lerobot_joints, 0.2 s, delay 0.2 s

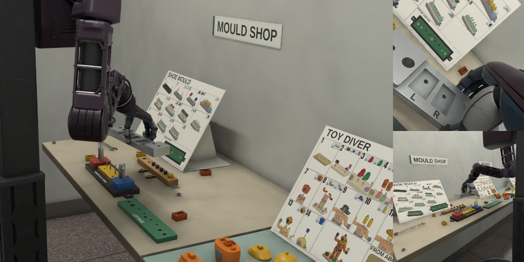R joints -12 10 -50 121 -30 -81 48, 290 13 145, 0 0 -100, 100 0 0, 50, tips 11 8 105, 17 71 105, 3 71 105, -10 71 102, -23 68 92. Torso joints 855. Base. Camera -514 -1275 594, 60 75 -27, 79 -61 4
{"j1.pos": -11.6, "j2.pos": 10.3, "j3.pos": -49.6, "j4.pos": 120.6, "j5.pos": -30.2, "j6.pos": -80.6, "j7.pos": 48.1, "grip.pos": 62, "thumb_x.pos": 11.1, "thumb_y.pos": 8.0, "thumb_z.pos": 104.6, "index_x.pos": 17.1, "index_y.pos": 70.6, "index_z.pos": 105.5, "middle_x.pos": 3.0, "middle_y.pos": 71.0, "middle_z.pos": 105.2, "ring_x.pos": -10.2, "ring_y.pos": 71.4, "ring_z.pos": 102.0, "little_x.pos": -23.1, "little_y.pos": 68.3, "little_z.pos": 91.8, "t1.pos": 855.4, "forward.pos": 0.0, "left.pos": 0.0, "turn_left.pos": 0.0}

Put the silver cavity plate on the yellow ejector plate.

{"j1.pos": -11.7, "j2.pos": 10.8, "j3.pos": -49.2, "j4.pos": 121.3, "j5.pos": -29.7, "j6.pos": -80.6, "j7.pos": 48.0, "grip.pos": 44, "thumb_x.pos": 13.1, "thumb_y.pos": 38.0, "thumb_z.pos": 97.6, "index_x.pos": 16.8, "index_y.pos": 53.1, "index_z.pos": 103.3, "middle_x.pos": 3.4, "middle_y.pos": 60.5, "middle_z.pos": 103.6, "ring_x.pos": -10.2, "ring_y.pos": 66.4, "ring_z.pos": 102.0, "little_x.pos": -23.1, "little_y.pos": 67.7, "little_z.pos": 91.8, "t1.pos": 855.6, "forward.pos": -37.4, "left.pos": 92.3, "turn_left.pos": -7.1}
